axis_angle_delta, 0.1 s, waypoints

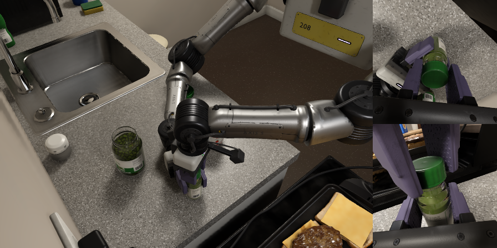R 647 -15 54, 44 90 0, 90 -44 0, 42. L 646 -17 107, 0 0 -100, 96 29 0, 38. Base. Camera 953 277 740, -47 -48 -74, -69 72 -3

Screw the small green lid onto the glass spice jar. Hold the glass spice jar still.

right position: 0.0 0.0 0.0; rotation: -0.69 -0.25 -0.68 0.1; gripper: 3.2
left position: 0.0 0.0 -0.8; rotation: 0.00 0.00 -1.00 4.3; gripper: 0.0
base: 0.0 0.0 0.0
